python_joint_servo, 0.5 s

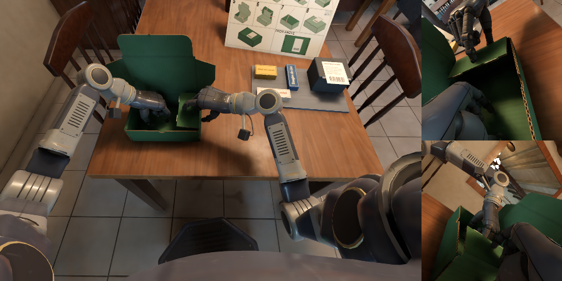R joints 28 15 -32 96 69 -68 -63, 488 -23 833, 28 50 -82, 32 75 57, 39, tips 15 11 125, 15 85 125, 6 44 74, -10 40 66, -21 39 59. L joints 34 51 -61 71 77 -81 -55, 515 104 778, -7 -2 -100, -18 98 -1, 22, tips 15 -21 125, 15 -73 125, 7 -44 74, -10 -40 66, -22 -39 60. Torso joints 494. Base. Head -9 60. Camera 95 -11 1339, 49 -8 -87, -16 -99 0
right.servo_j([0.491, 0.270, -0.560, 1.679, 1.201, -1.185, -1.095])
right.gripper.move(0.039)
right.move_thumb(0.015, 0.011, 0.125)
right.move_index(0.015, 0.085, 0.125)
right.move_middle(0.006, 0.044, 0.074)
right.move_ring(-0.010, 0.040, 0.066)
right.move_little(-0.021, 0.039, 0.059)
left.servo_j([0.593, 0.895, -1.062, 1.246, 1.344, -1.414, -0.959])
left.gripper.move(0.022)
left.move_thumb(0.015, -0.021, 0.125)
left.move_index(0.015, -0.073, 0.125)
left.move_middle(0.007, -0.044, 0.074)
left.move_ring(-0.010, -0.040, 0.066)
left.move_little(-0.022, -0.039, 0.060)
torso.move(0.494)
base.move(0.000, 0.000, 0.000)
head.move(-0.160, 1.052)

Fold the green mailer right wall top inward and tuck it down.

right.servo_j([0.480, 0.341, -0.654, 1.713, 1.027, -1.203, -0.942])
right.gripper.move(0.034)
right.move_thumb(0.015, 0.015, 0.124)
right.move_index(0.015, 0.083, 0.125)
right.move_middle(0.006, 0.044, 0.073)
right.move_ring(-0.010, 0.040, 0.065)
left.servo_j([0.596, 0.873, -1.062, 1.220, 1.351, -1.402, -0.997])
left.gripper.move(0.025)
left.move_thumb(0.013, -0.018, 0.126)
left.move_little(-0.021, -0.039, 0.059)
torso.move(0.493)
